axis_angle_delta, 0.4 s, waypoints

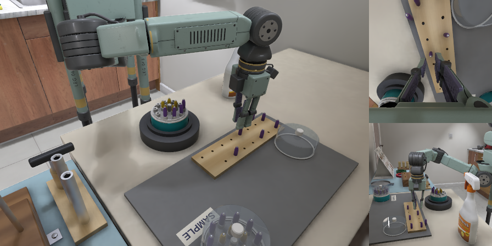R 641 271 77, 0 0 -100, 100 4 -1, 20. Base. Camera 1065 -94 456, -73 34 -60, 40 92 2

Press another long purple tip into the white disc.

position: 0.1 0.3 -0.9; rotation: 0.70 -0.62 -0.35 0.6
base: -0.1 0.0 0.0
